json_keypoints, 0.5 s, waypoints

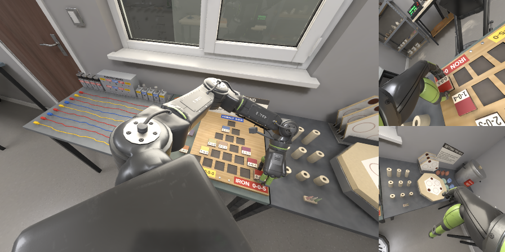R 448 -146 478, 0 0 -100, 100 0 0, 96, tips 15 -12 123, 21 106 124, 4 106 125, -13 107 122, -28 104 102. L 425 118 38, -1 -2 -100, 70 72 -2, 37, tips 15 -20 124, 23 -72 126, 6 -72 125, -10 -43 56, -22 -42 51. Base. Head 63 49. Camera 59 69 596, 30 59 -75, 89 -46 0
{"right": {"points": [448.1, -146.0, 598.0, 389.7, -146.0, 478.1, 505.7, -146.0, 477.8], "thumb": [15.0, -12.1, 123.1], "index": [21.1, 105.7, 124.2], "middle": [4.0, 106.3, 125.3], "ring": [-12.5, 106.7, 121.6], "little": [-28.1, 104.4, 102.2]}, "left": {"points": [426.3, 119.6, 157.8, 444.8, 137.9, 37.2, 405.0, 97.2, 38.4], "thumb": [15.3, -20.5, 124.0], "index": [23.4, -72.4, 125.7], "middle": [6.2, -72.4, 125.3], "ring": [-9.8, -42.7, 56.0], "little": [-22.2, -41.6, 50.7]}, "base": [0.0, 0.0, 0.000], "head": [1.091, 0.850]}

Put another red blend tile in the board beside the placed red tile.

{"right": {"points": [448.1, -146.0, 597.9, 389.7, -146.1, 478.1, 505.7, -146.2, 477.8], "thumb": [14.9, -12.0, 123.1]}, "left": {"points": [425.7, 119.4, 152.4, 439.2, 132.5, 32.0, 409.6, 102.2, 32.8], "thumb": [16.3, -29.5, 123.0], "index": [23.4, -67.4, 124.7], "middle": [6.2, -68.4, 124.3], "ring": [-9.9, -42.8, 55.9], "little": [-22.0, -41.6, 50.6]}, "head": [1.088, 0.850]}
